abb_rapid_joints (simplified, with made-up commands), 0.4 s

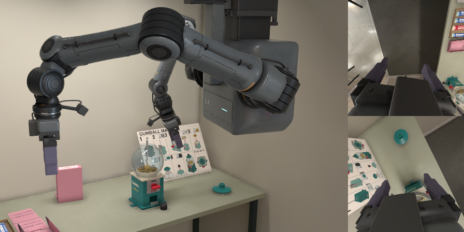R joints 14 119 -86 112 -38 4 -89, -2 -643 284, -34 -5 -94, 5 100 -7, 94. L joints 118 9 -125 70 -71 36 149, 595 109 493, 0 0 -100, 0 -100 0, 94. Torso joints 638. Base. Camera 626 1193 864, -31 -92 -23, -95 31 1
T_ROB_R: MoveAbsJ [14.5,119.3,-86.0,111.8,-38.0,4.4,-89.0], v10, fine, tool0;
T_ROB_R: g_MoveTo 94.0;
T_ROB_L: MoveAbsJ [117.7,8.5,-125.4,69.7,-70.6,36.1,148.7], v10, fine, tool0;
T_ROB_L: g_MoveTo 94.0;
Set_torso [638.2];
Set_base [0.0,0.0,0.0];

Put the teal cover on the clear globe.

T_ROB_R: MoveAbsJ [9.2,108.9,-96.8,105.7,-27.1,-3.8,-98.4], v300, fine, tool0;
Set_base [0.0,0.2,0.0];
